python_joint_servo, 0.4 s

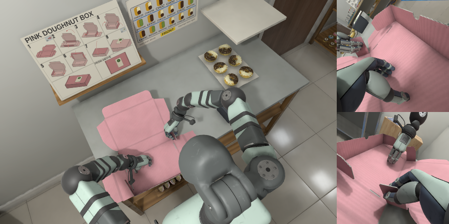R joints 90 26 46 70 18 -45 -102, 482 -121 862, -31 2 -95, 12 99 -2, 0, tips 12 31 105, 18 43 106, 3 44 106, -10 45 103. L joints 98 17 28 94 2 -9 -100, 438 90 819, 1 14 -99, -5 99 14, 61, tips 13 -3 105, 18 -76 105, 3 -76 105, -10 -76 102. Torso joints 815. Base. Camera 28 95 1987, 46 -21 -86, -51 -86 -7
right.servo_j([1.573, 0.449, 0.796, 1.219, 0.308, -0.778, -1.781])
right.gripper.move(0.000)
right.move_thumb(0.012, 0.031, 0.105)
right.move_index(0.018, 0.043, 0.106)
right.move_middle(0.003, 0.044, 0.106)
right.move_ring(-0.010, 0.045, 0.103)
left.servo_j([1.706, 0.305, 0.490, 1.634, 0.029, -0.159, -1.741])
left.gripper.move(0.061)
left.move_thumb(0.013, -0.003, 0.105)
left.move_index(0.018, -0.076, 0.105)
left.move_middle(0.003, -0.076, 0.105)
left.move_ring(-0.010, -0.076, 0.102)
torso.move(0.815)
base.move(0.000, 0.000, 0.000)

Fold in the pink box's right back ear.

right.servo_j([1.573, 0.467, 0.808, 1.260, 0.308, -0.726, -1.761])
right.move_thumb(0.015, 0.053, 0.096)
right.move_index(0.017, 0.032, 0.101)
right.move_middle(0.004, 0.038, 0.102)
right.move_ring(-0.010, 0.042, 0.101)
left.servo_j([1.695, 0.290, 0.484, 1.618, 0.048, -0.161, -1.732])
left.gripper.move(0.062)
left.move_middle(0.002, -0.079, 0.107)
left.move_ring(-0.010, -0.077, 0.102)
